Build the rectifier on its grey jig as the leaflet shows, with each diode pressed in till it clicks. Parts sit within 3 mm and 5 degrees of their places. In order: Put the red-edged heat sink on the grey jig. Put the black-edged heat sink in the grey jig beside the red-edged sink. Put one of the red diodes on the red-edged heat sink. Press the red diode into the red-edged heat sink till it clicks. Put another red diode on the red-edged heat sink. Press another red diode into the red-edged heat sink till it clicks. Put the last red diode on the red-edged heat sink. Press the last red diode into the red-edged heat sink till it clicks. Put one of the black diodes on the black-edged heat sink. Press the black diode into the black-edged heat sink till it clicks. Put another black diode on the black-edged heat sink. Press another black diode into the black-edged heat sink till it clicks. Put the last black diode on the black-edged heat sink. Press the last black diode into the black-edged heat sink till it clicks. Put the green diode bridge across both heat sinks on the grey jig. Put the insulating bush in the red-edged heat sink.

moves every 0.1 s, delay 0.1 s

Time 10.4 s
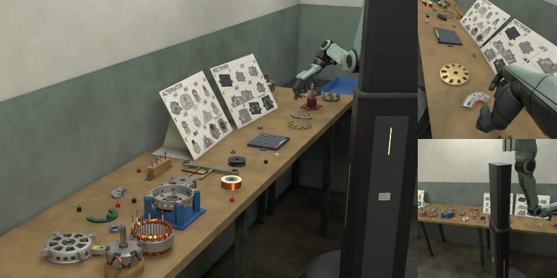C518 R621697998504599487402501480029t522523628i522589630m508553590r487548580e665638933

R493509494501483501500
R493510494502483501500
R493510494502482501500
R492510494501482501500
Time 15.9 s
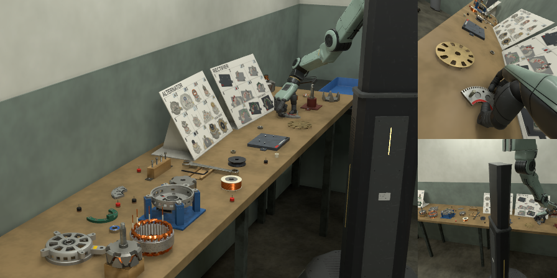C518 R598721999503600496424500435018t523531628i523582629m508552587r487548577e645620958

R500493499t501514496i502485495m500500496r500500497
R499489496t501515495m500500496r500500497
R498488491m500500496r500501497
R494489482m500500496r500501497
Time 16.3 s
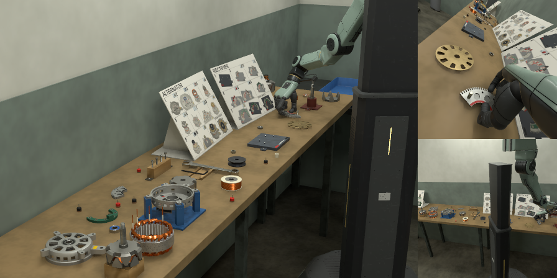C518 R598718998503600496424500435017t523530629i523581630m508552583r487548573e647624954

R491489474
R488490466499501499500m500500496r500501497
R486491460
R484492455500501500500
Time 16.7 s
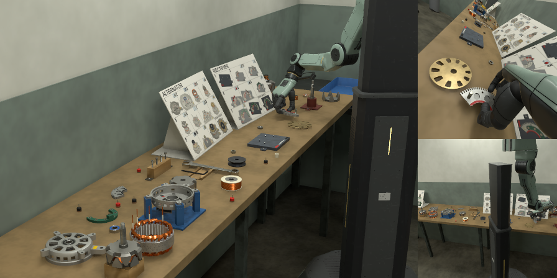C518 R593713985504600496424500436017t523531629i523581630m508552578r486550570e650632941

R483492452500501500500t501515493m500502498r500501498
R483493450499502500500
R483494450499502500500
R483495450499501499500
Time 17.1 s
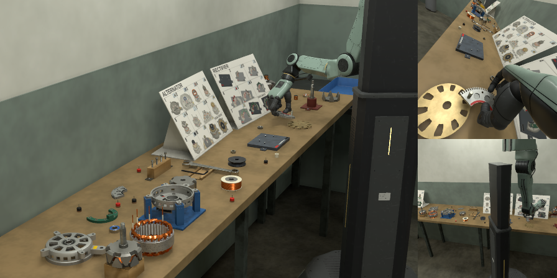C518 R585710964505600496422501437018t523531629i523581630m508554576r486551568e654640923

R482495451499501500500
R482495451499502500500
R483495451499502500500
R483496451499502500500
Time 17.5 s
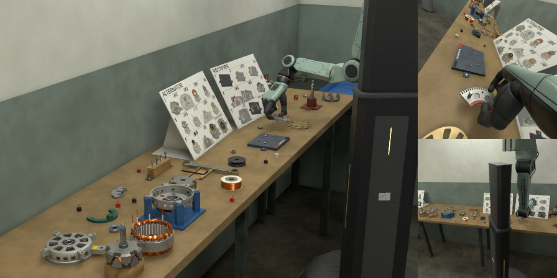C518 R578707942506600496421503439018t523531629i523581630m508554575r486551567e658643911

R483497451
R482497450499501500500
R482498451498502500500
R482499451
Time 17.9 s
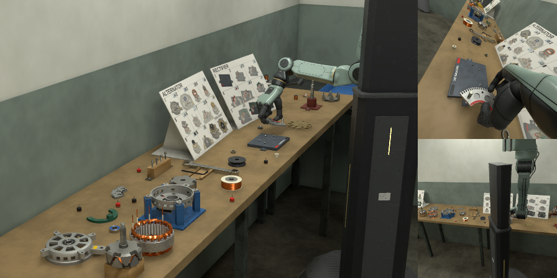C518 R570706920507600496420503441018t523531629i523581630m508554575r486551567e662644903

R483500452499501500500
R484501455
R486502460499501501500
R488504468
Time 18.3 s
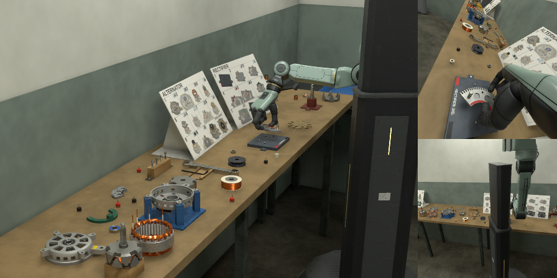C518 R563706901508600495419504442018t523531629i523581630m508554575r486551567e662644900

R491506476
R494507486
R497508494
R499506498
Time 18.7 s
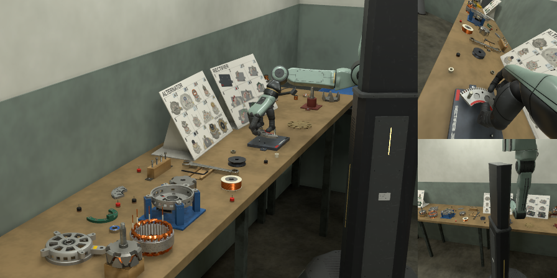C518 R559709890508600495418503442018t523531629i523581630m508554575r486551567e661644899

R500503500
hold
R500500500
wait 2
R499504502498500498500
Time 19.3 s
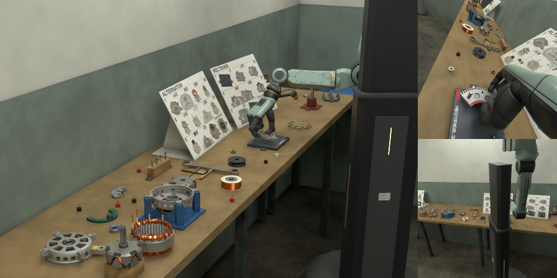C518 R559710889507600494418502442018t523531629i523581630m508554575r486551567e661644899

R499508503496500497500
R499510502496500497500
R500510502498500498500
R500507501499500499500
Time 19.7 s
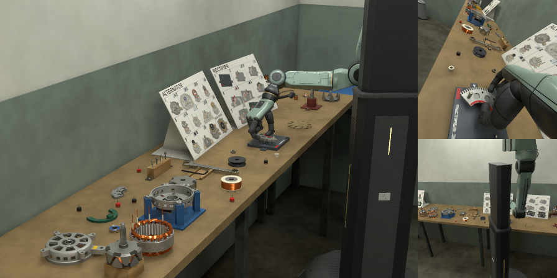C518 R559713890511599490418503442018t523531629i523581630m508554575r486551567e658644900

R500504500
R500503500
R500503500
R501502500
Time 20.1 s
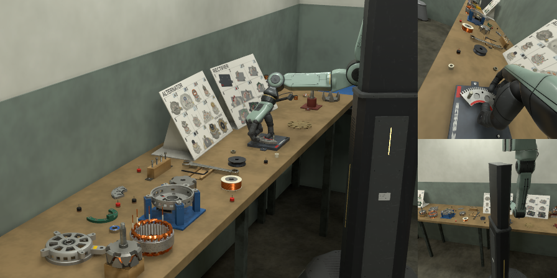C518 R559716890512599489418503442018t523531629i523581630m508554575r486551567e657644900

R501503500
hold
hold
R500500500
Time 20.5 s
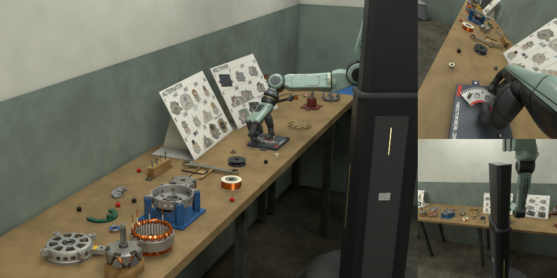C518 R559717890512599489418503442018t523531629i523581630m508554575r486551567e657644900

hold
Rt500512496i502489496
R500501500t500504499i501496499
R500502500t500499500i500501500
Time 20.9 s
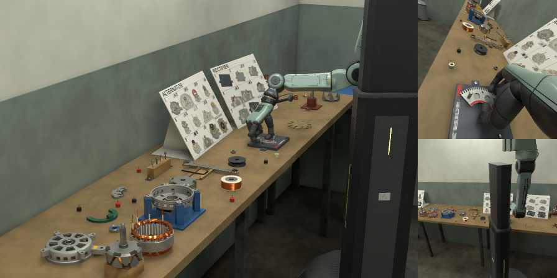C518 R559717890512599489418503442018t522531629i523581630m508554575r486551567e657644900

R500502500
Rt500498500
R500501500i500501500
Rt500496501i499503500
Rt500495500i499505500
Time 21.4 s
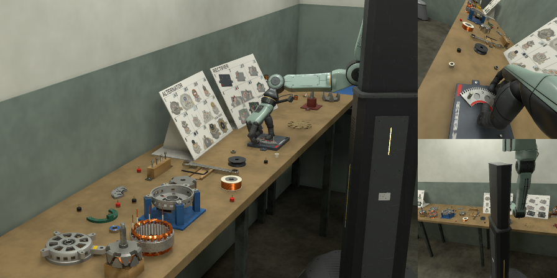C518 R559717890512599489418503442021t522529629i523583630m508554575r486551567e656644900

Ri499506500
hold
hold
R500495500t500499500i499504500m500499503r500499503
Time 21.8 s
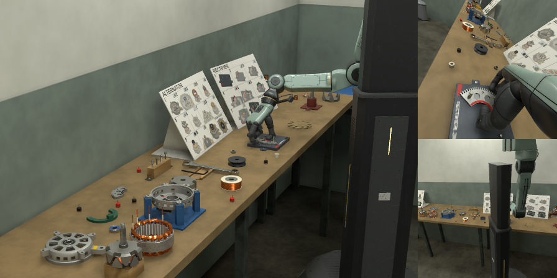C518 R559718890512599489418503442028t522524629i522588630m508554575r486551567e656644900

R499488500i499504501m500499507r500499506
R496480503500501500500i500501501r500497508
R493474508500503500500i500499500m500500507r500498508
R487470515501506501500i500498500m500500507r500499506
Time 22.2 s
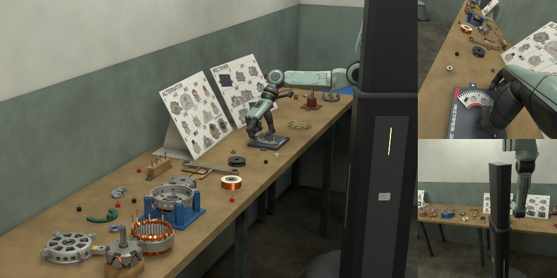C518 R558711891511599489418503443030t522523629i522591631m508553582r487549574e657644900

R481467521501508501500
R477466524501509501500m500499504r500500502
R474465526501511501500r500500501
R474466528502512500500
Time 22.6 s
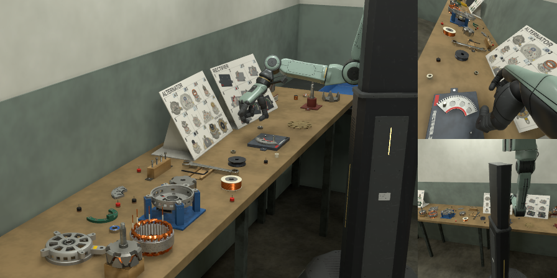C518 R549696901508599489411502455029t522523629i522590631m508553589r487548579e653643902

R474467528502512501500m500500501
R474468528502513501500
R474469528502513501500
R473469529502512501500
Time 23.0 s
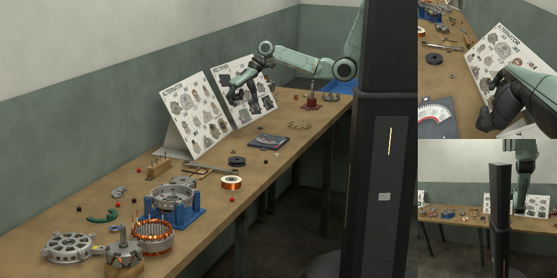C518 R537682913505599490404502473029t522523629i522590631m508552590r487548579e644641906

R472471529502510501500
R474476527502508501500
R479483523501506500500
R485493516501504500500
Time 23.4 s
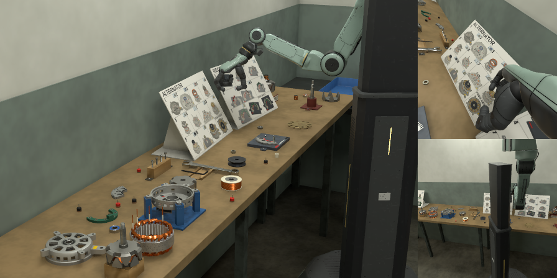C518 R526671925502600492401501486029t522523629i522590631m508552590r487548579e633636911

R491501510501503501500
R496502505
hold
hold
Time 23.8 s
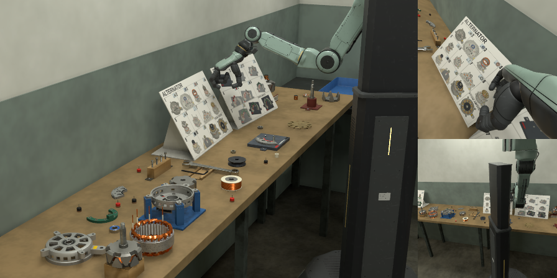C518 R521669930502600492400501491029t522523629i522590631m508552590r487548579e628634913

hold
B499500499
B494500495
B487500488
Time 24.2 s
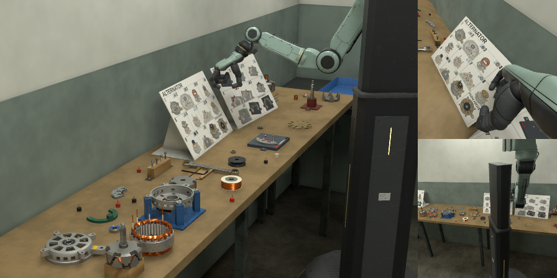C518 R522670930502600492400501491029t522523629i522590631m508552590r487548579e629634913

B480500482
B474501476
R501499498 B468501471
R501500500 B463501467
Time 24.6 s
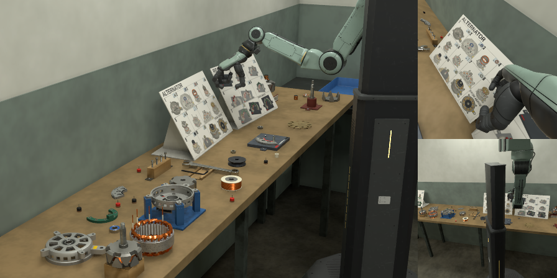C518 R526669930501600492400501498029t522523629i522590631m508552590r487548579e631634907

B458501462
R500500500 B453502457
B448502452
B445503450
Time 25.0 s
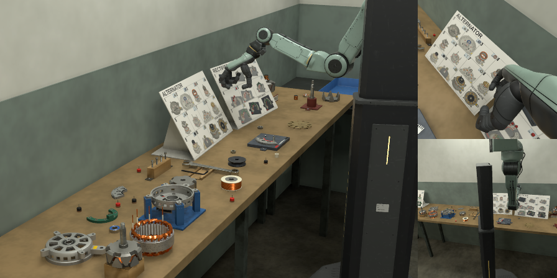C518 R533670929500600492401501510029t522523629i522590631m508552590r487548579e635634893

B442503447
R500500500 B439503446
B438503445
B437503443
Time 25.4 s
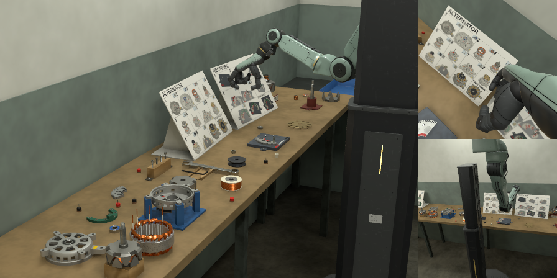C518 R542669925499600492403501524029t522523629i522590631m508552590r487548579e637634874

B437503443
B438503443
B439503444
B441503446
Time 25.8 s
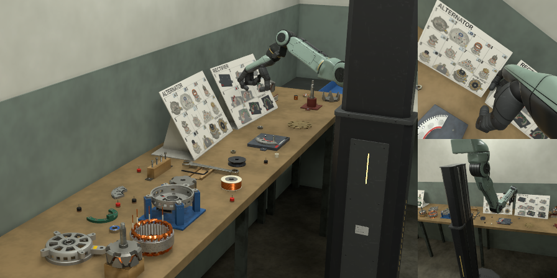C518 R552669919497600493410501543029t522523629i522590631m508552590r487548579e636634852

B444503449
B447503452
B451503456
B456502461
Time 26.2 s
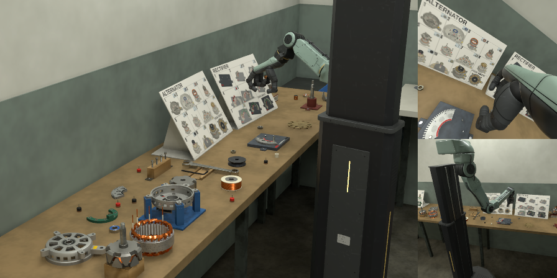C518 R560669913496600493418501557029t522523629i522590631m508552590r487548579e632634833

B461502467
B466502470
R500500501 B472501476
B478501482
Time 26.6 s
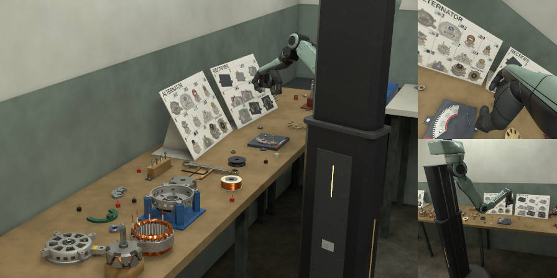C518 R564669908495600494424501566029t522523629i522590631m508552590r487548579e627634820

R499500500 B485501487
B492501492
B496501498
B494501504
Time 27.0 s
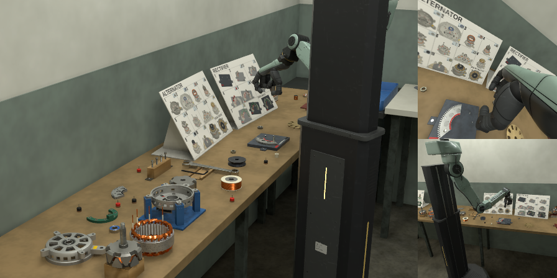C518 R564669905495600494426501568029t522523629i522590631m508552590r487548579e624634815

B487501513
B478500523
B470500534
R496499497 B463499542
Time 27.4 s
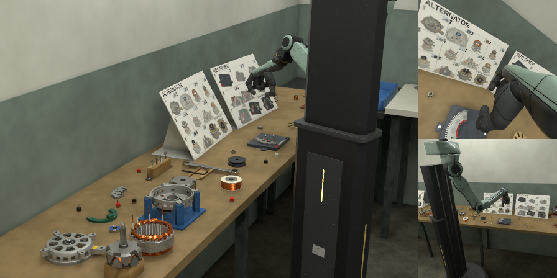C518 R553670898495600493424501564029t522523629i522590631m508552590r487548579e618634811

B456498550
R499500499 B451498556
B447497559
B443496564
